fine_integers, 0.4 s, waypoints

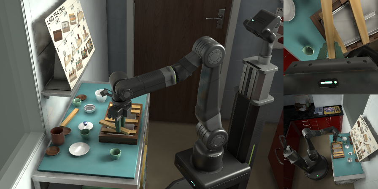R 474 -116 92, 1 0 -100, -83 -55 -1, 21. Base. Camera 884 890 927, -39 -76 -52, -90 44 2
47388,-11650,9169,-27641,14798,-81,2084,0,0,0

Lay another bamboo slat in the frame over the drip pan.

43688,-14706,8827,-29607,10516,-19,0,2,2,0
